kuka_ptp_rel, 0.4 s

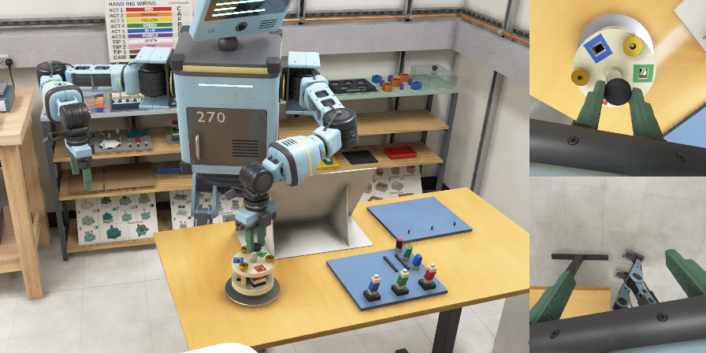R joints 99 92 -91 128 -94 86 91, 304 -432 224, 0 -1 -100, -81 -58 1, 110. L joints 99 22 -100 77 -91 78 -78, 538 123 161, 0 1 -100, -73 68 1, 31. Torso joints 497. Base. Camera 1931 186 1074, -89 -3 -45, -4 100 2

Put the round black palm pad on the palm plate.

R: PTP_REL {A1 -0.03, A2 0.07, A3 -0.04, A4 -0.11, A5 0.00, A6 -0.08, A7 -0.17}
L: PTP_REL {A1 -0.21, A2 -0.93, A3 0.02, A4 -0.93, A5 -0.03, A6 -0.02, A7 0.02}
L: GRIP(22.4)
